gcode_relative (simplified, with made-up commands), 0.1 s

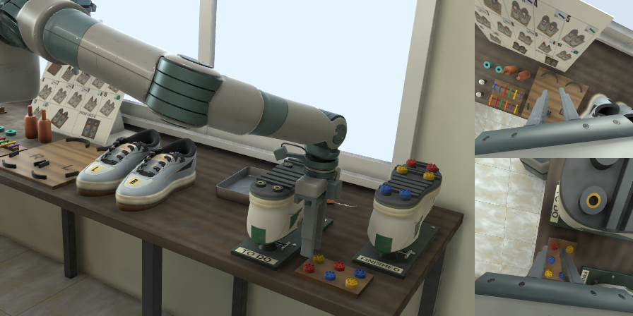R 464 -674 70, 0 0 -100, 93 35 0, 31. L 426 329 260, 0 0 -100, 75 -66 0, 28. Base. Camera -356 -1381 637, 61 72 -33, 77 -63 6

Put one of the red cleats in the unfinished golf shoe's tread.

T1 G91 G1 X0.2 Y0.3 Z-2.7
